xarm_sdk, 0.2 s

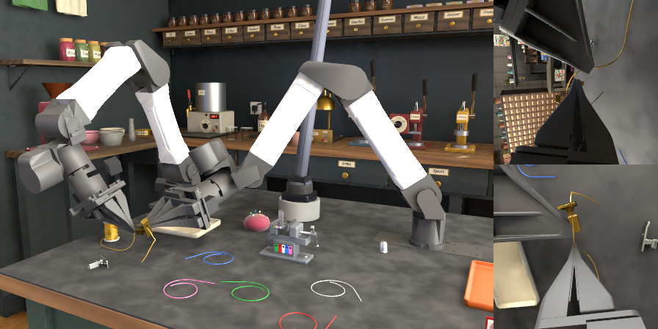R 376 -194 912, -21 47 -86, 96 -7 -27, 0. L 370 -168 920, 92 -24 -30, -27 13 -95, 1. Camera 975 381 1179, -87 -47 -18, -47 88 0
right.set_servo_cartesian([375.7, -193.6, 912.0, -162.6, -26.0, 78.1])
right.set_gripper_position(0)
left.set_servo_cartesian([370.4, -168.0, 919.5, -107.5, 3.3, -105.8])
left.set_gripper_position(8)

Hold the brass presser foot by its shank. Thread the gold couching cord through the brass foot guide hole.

right.set_servo_cartesian([378.0, -196.1, 915.9, -165.3, -24.3, 80.8])
left.set_servo_cartesian([369.3, -165.1, 920.9, -107.6, 3.4, -105.8])
left.set_gripper_position(0)
